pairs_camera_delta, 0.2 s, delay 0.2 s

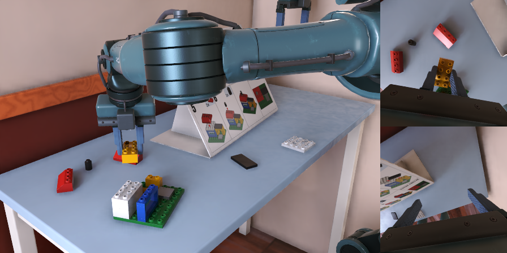R 321 -299 1189, 0 93 36, 77 -23 60, 110. L -127 45 799, -2 82 57, 100 -4 9, 31. Base. Camera 414, 0 -93 -37

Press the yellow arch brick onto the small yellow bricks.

R: position x=+0 y=+0 z=+0 | L: position x=+43 y=+32 z=-52 rotation rx=-0.3 ry=+19.0 rz=+7.5 grip=-31 | base forward=+0 left=+0 turn_left=+0.0
